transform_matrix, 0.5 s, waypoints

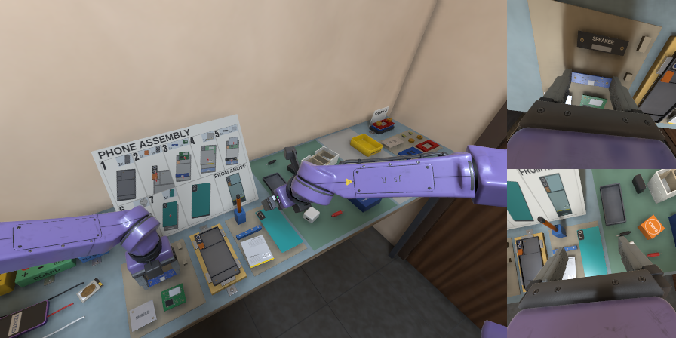R 544 -195 952, 57 6 -82, 23 -97 8, 94. L 466 152 823, 0 0 -100, 26 -97 0, 70. Base. Camera 132 -19 1450, 73 -17 -66, -22 -97 0
right matrix: 0.789 0.229 0.569 0.544 0.236 -0.970 0.063 -0.195 0.567 0.085 -0.820 0.952; gripper: 0.094
left matrix: 0.966 0.260 -0.003 0.466 0.260 -0.966 0.003 0.152 -0.002 -0.004 -1.000 0.823; gripper: 0.070
base: 0.000 0.000 0.000

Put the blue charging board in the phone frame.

right matrix: 0.789 0.229 0.569 0.544 0.236 -0.970 0.063 -0.195 0.566 0.085 -0.820 0.952
left matrix: 0.966 0.259 -0.002 0.460 0.259 -0.966 0.003 0.118 -0.001 -0.003 -1.000 0.847; gripper: 0.068
